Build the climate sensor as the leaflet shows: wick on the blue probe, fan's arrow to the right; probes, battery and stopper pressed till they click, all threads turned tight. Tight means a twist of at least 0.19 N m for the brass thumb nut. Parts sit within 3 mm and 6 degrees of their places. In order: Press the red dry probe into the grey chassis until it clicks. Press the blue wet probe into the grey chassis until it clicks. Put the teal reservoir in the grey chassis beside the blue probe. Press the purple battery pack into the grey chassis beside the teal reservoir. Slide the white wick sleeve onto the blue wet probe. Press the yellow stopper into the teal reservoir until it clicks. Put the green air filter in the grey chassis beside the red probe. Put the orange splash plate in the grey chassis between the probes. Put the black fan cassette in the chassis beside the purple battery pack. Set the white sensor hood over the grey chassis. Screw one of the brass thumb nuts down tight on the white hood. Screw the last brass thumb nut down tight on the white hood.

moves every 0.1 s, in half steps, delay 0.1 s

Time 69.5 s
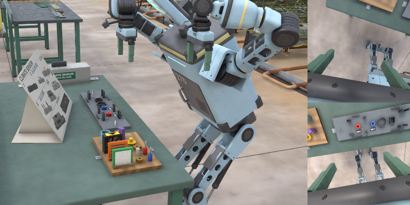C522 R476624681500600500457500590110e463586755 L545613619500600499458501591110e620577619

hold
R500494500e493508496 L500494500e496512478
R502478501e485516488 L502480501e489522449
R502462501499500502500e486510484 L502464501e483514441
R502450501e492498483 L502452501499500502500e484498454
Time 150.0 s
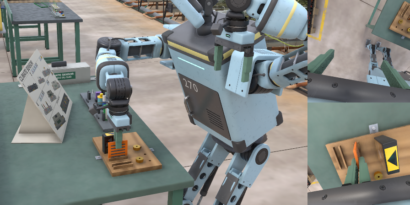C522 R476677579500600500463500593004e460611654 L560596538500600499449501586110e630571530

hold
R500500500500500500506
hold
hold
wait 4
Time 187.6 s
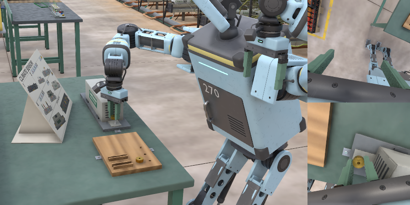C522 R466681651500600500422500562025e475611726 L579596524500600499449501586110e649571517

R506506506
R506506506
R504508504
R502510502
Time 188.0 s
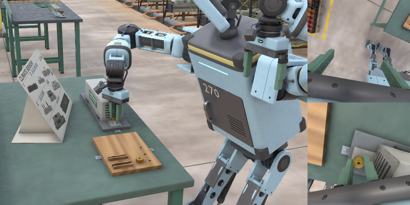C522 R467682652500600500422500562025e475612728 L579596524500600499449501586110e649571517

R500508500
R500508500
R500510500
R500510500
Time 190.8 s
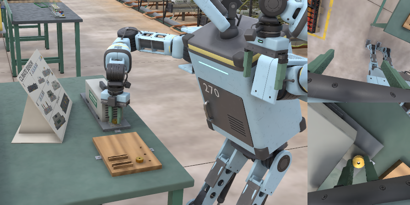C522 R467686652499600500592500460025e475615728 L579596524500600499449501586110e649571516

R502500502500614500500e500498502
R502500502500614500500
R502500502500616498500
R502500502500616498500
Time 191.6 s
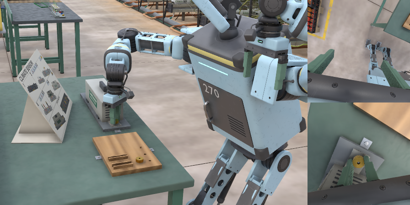C522 R467686652499600500445499417025e476616728 L579596524500600499449501586110e649572516

R502500500500608498500e500500500
R502500500500566500500
R502500500500522500500
hold
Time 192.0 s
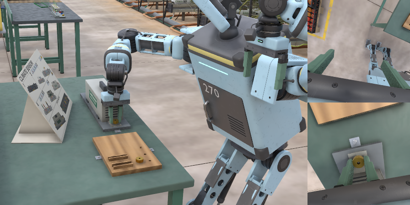C522 R467686652500600500407500464025e476617728 L579596524500600499449501586110e649571517

hold
R502500500500452500510
R502500500500404500507
R500500500500390500500e498492496
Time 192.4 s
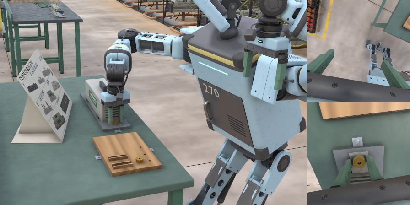C522 R467686652500600500418500443035e476617728 L579596524500600499449501586110e649571517

R498500500500390500500
R498498498500388500500
R500500500500388500500
R502500500500388500500e500494500
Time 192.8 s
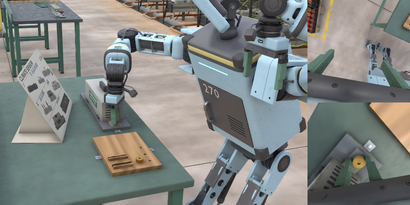C522 R467686652500600500489500401032e476616728 L579596524500600499449501586110e649572517

R500500500500388500500
R500500500500388500500
R500502500500388500500
R500500500500388500500e498494496
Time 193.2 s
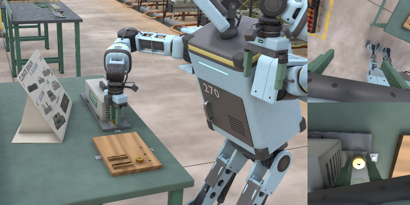C522 R467686652500600500568500427032e475616728 L579596524500600499449501586110e649571517

R500500500500388500500
R500498500500388500500
R500498500500388500500
R500500500500388500500e500494500
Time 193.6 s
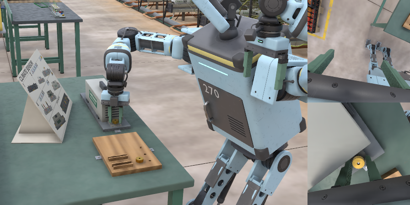C522 R467686652500600500600500503032e475615728 L579596524500600499449501586110e649572517

R500502500500388500500
R500500500500388500500
R500500500500388500500e500496500
R500500500500388500500
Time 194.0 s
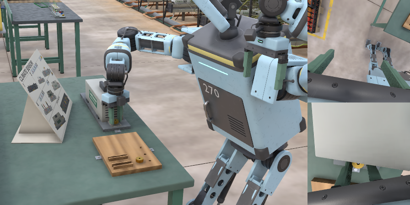C522 R467686652500600500563500578032e475615728 L579596524500600499449501586110e649571517

R500500500500388500500
R500500500500388500500e500494500
R500500500500388500500
R500500500500388500500
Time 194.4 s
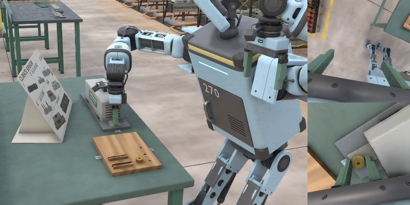C522 R467686652499600500483500598032e475614728 L579596524500600499449501586110e649571516

R500500500502388500500
R498500500500394500489e498494494
R500500500500464500500
R500500500500554500500
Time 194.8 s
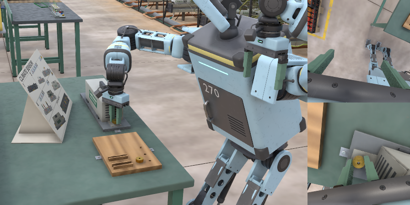C522 R467686652500600500420500559025e475613727 L579596524500600499449501586110e649571516

R500500500500602500500
R500500500500612500495e500500500
R500500500500612500500
R500500500500612500500
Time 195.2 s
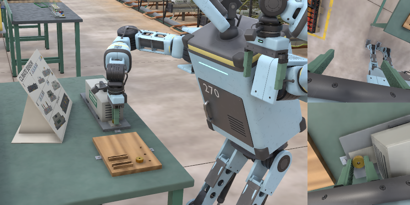C522 R467686652500600500480500598025e475614727 L579596524500600499449501586110e649571517

R500500500500612500500
R500500500500612500500e500498502
R500500502500612500500
R500500502500612500500
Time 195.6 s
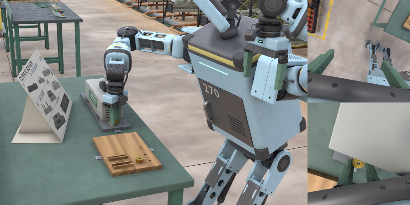C522 R467686652500600500561500579025e475614727 L579596524500600499449501586110e649571516

R500500502500614500500
R500500502500614500500e500498500
R500500502500612500500
R500500502500612500500
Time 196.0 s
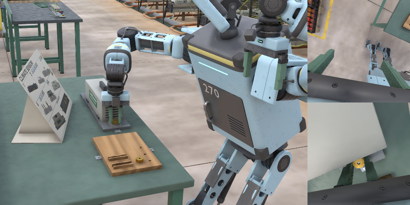C522 R467686652500600500600500505025e475615727 L579596524500600499449501586110e649572517

R502500502500612500500
R502500502500612500500e500498498
R502500502500612500500
R502500502500612500500
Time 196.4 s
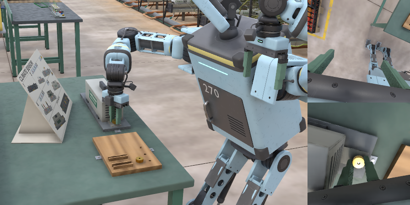C522 R467686652499600500569500428025e475615728 L579596524500600499449501586110e649571517

R502500502500612498500
R502500502500612498500e500500500
R502500502500612500500
R502500502500612500500
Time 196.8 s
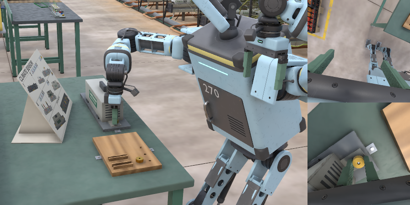C522 R467686652499600500491500400025e476616728 L579596524500600499449501586110e649572516

R502500500500612498500e500500500
R502500500500612498500
R502500500500612500500
R502500500500582500500
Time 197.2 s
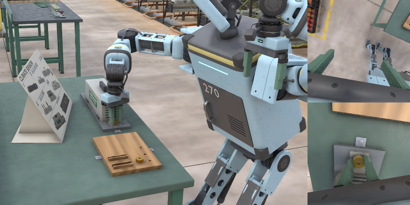C522 R467686652499600500419500441025e476617728 L579596524500600499449501586110e649571517

R502500500500536500500
hold
hold
R502500500500452500510e500494502
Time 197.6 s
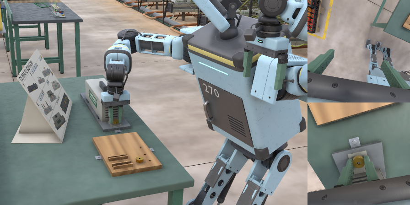C522 R467686652499600500406499465025e476617728 L579596524500600499449501586110e649571516

R502500500500404498506
R500500500500388500500
R500500500500388500500e500496502
R500500500500388500500
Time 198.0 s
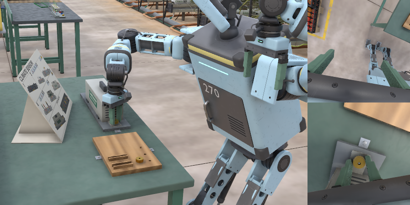C522 R467686652500600500449500414031e476617728 L579596524500600499449501586110e649571516

R500500498500388500500
R500500500500388500500e498492496
R498500500500388500500
R500498500500388500500
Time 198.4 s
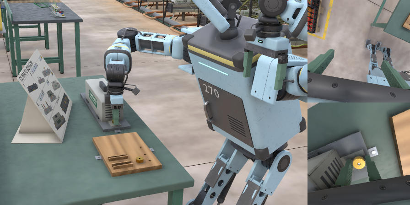C522 R467686652500600500532500405031e475616728 L579596524500600499449501586110e649572516

R500498500500388500500
R500500500500388500500e500494500
R500500500500388500500
R500500500500388500500
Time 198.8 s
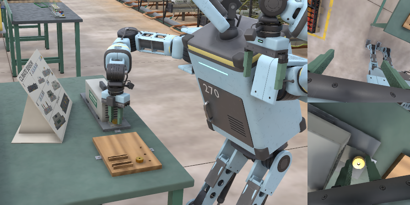C522 R467686652500600500592500462031e475615728 L579595524500600499449501586110e649572517

R500502500500388500500
R500500500500388500500e500494500
R500500500500388500500
R500500500500388500500
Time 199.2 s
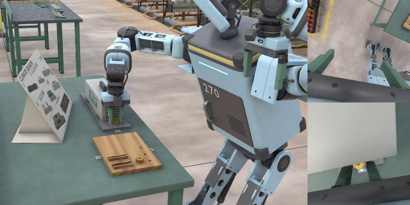C522 R467686652499600500589501545031e475615728 L579596524500600499449501586110e649571516

R500500500500388500500e500496500
R500500500500388500500
R500500500500388500500
R500502500502388500500
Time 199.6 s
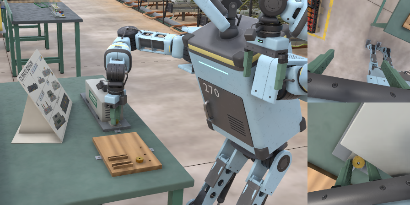C522 R467686652500600500525500597031e475614728 L579596524500600499449501586110e649571517

R500500500502388500500e498494498
R500500500500388500500
R500498500500388500500
R500500500500394500489e498492496
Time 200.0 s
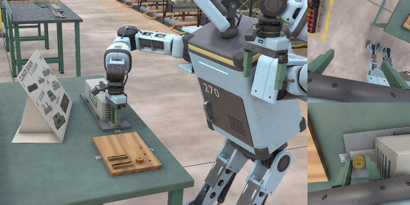C522 R467686652500600500443500582031e475614727 L579596524500600499449501586110e649571516

R500500500500466500500
R500500500500556500500
R500498500500602500500
R500498500500612500500
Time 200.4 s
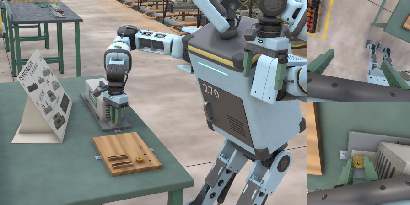C522 R467686652500600500442500581024e475613727 L579596524500600499449501586110e649572517

R500498500500612500500e500500500
R500498500500612500500
R498498500500612500500
R498498500500612500500e500498500
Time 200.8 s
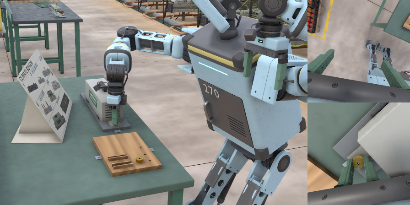C522 R467686652500600500523500597024e475614727 L579596524500600499449501586110e649572517

R500498502500612500500
R500498502500612500500
R500498502500612500500
R500498502500612500500e500496500
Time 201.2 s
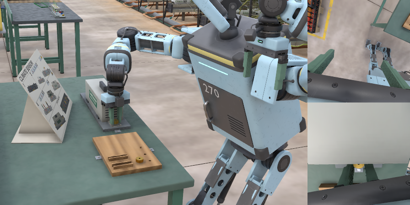C522 R467686652500600500588500547024e475615727 L579596524500600499449501586110e649571517

R500498502500612500500
R500498502500612500500
R502498502500612500500
R502498502500612500500
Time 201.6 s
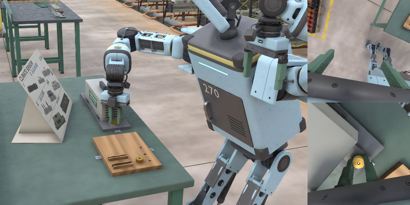C522 R467687652500600500593500464024e475615727 L579596524500600499449501586110e649572516

R502498502500612500500e502500504
R502498502500612500500
R502498502500612500500
R502498502500612500500e500498502
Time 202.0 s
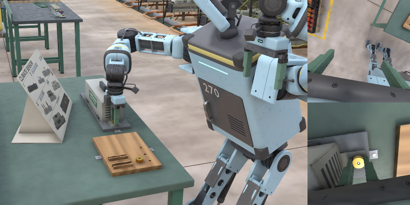C522 R467687652500600500534500406024e475616728 L579596524500600499449501586110e649571517

R504498502500612500500
R504498502500612500500
R504498500500612500500
R502498500500612500500e500498500
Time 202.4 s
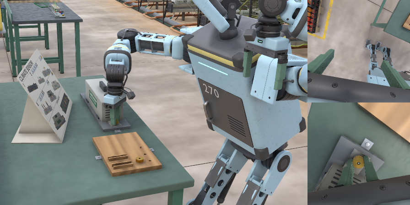C522 R467687652499600500451500413024e475617728 L579596524500600499449501586110e649572516

R502498500500612500500
R502498500500582500500
R502498500498536500500
hold
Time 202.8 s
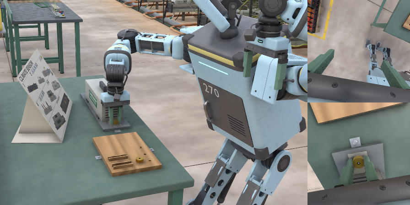C522 R467687652500600500407500463024e476617728 L579596524500600499449501586110e649571516

hold
R502498500500452500510
R502498498500406500508e498494498
R502498500500390500500
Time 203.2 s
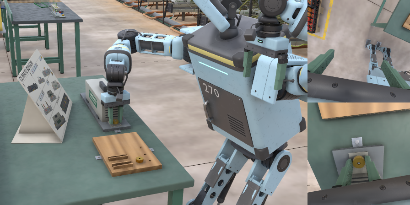C522 R467686652500600500418500443034e476618728 L579596524500600499449501586110e649571516

R500500500500388500500
R498500500500388500500e500496500
R498500500500388500500
R500500500500388500500
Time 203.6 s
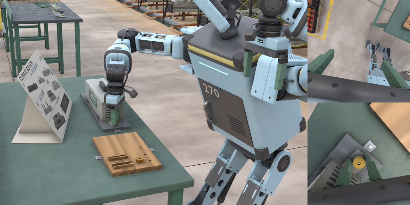C522 R467686652500600500489500401032e476617728 L579596524500600499449501586110e649571517

R502502500500388500500e498492496
R500500500500388500500
R500498500500388500500
R500500500500388500500
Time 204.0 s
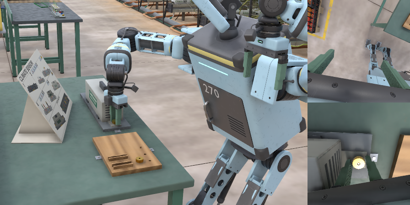C522 R467686652500600500568500427032e475615728 L579596524500600499449501586110e649572516

R500500500500388500500
R500500500500388500500e500494500
R500500500500388500500
R500500500500388500500
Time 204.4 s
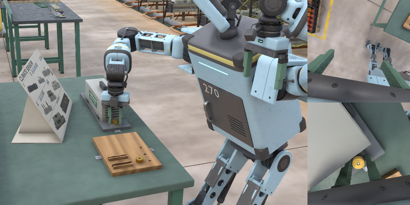C522 R467686652500600500600500503032e475615728 L579595524500600499449501586110e649571517

R500500500500388500500e500496502
R500500500500388500500
R500500500500388500500
R500500500500388500500e500496500
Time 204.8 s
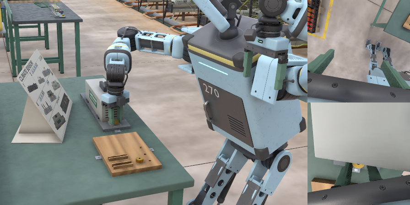C522 R467686652500600500563500578032e475615727 L579596524500600499449501586110e649571516

R500500500500388500500
R500500500500388500500
R500500500500388500500e500494500
R500500500500388500500
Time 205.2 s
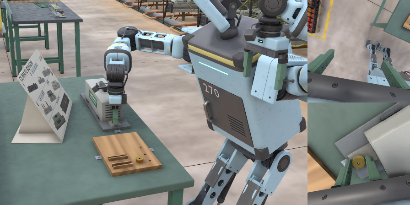C522 R467686652500600500483500598032e475614728 L579596524500600499449501586110e649571516

R500500500502388500500
R500500500502394500489
R498498500500464500500e500496502
R500500500500554500500
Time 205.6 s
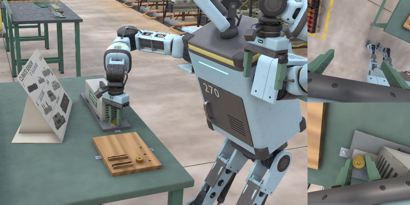C522 R467686652500600500420500559026e475614727 L579596524500600499449501586110e649571516

R500500500500602500500
R500500500500612500500e500500500
R500500500500612500495
R500500500500612500500
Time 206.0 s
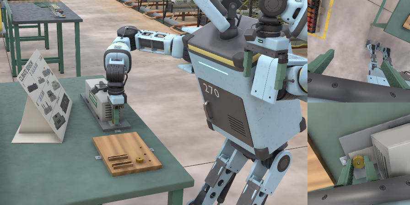C522 R467686652500600500480500598025e475614727 L579596524500600499449501586110e649571516

R500500500500612500500e500500502
R500500500500612500500
R500500502500612500500
R500500502500612500500
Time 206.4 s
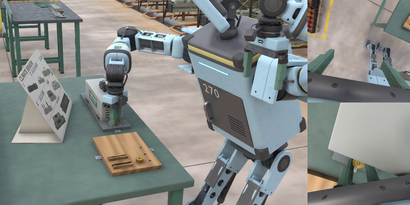C522 R467686652500600500561500579025e475614727 L579596524500600499449501586110e649572516

R500500502500612500500e500496498
R500500502500614500500
R500500502500614500500
R500500502500612500500
